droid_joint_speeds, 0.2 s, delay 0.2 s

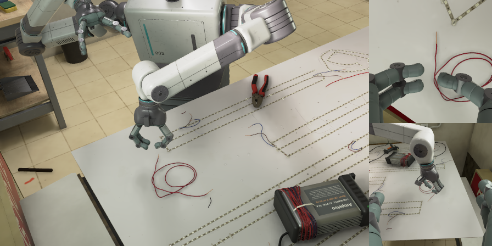R joints 62 69 -1 141 -86 66 -68, 437 -134 328, 66 65 -38, 71 -71 0, 126, tips 0 -75 146, 12 74 147, -12 74 147. L joints 135 23 -120 86 -66 69 148, 618 39 75, 12 -5 -99, -7 100 -6, 16, tips 0 17 130, 12 -16 131, -12 -16 131. Torso joints 132. Camera 1434 401 875, -74 -23 -63, -24 97 -7

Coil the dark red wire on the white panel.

[0.03, 0.00, -0.01, 0.00, 0.01, 0.01, 0.01, 0.00, 0.000, 0.000, 0.000, 0.000, 0.000, 0.000, 0.000, 0.000, 0.000, 0.06, -0.01, -0.07, 0.00, 0.06, -0.03, -0.02, 0.87, 0.000, 0.000, 0.000, 0.000, 0.000, 0.000, 0.000, 0.000, 0.000, -0.004]
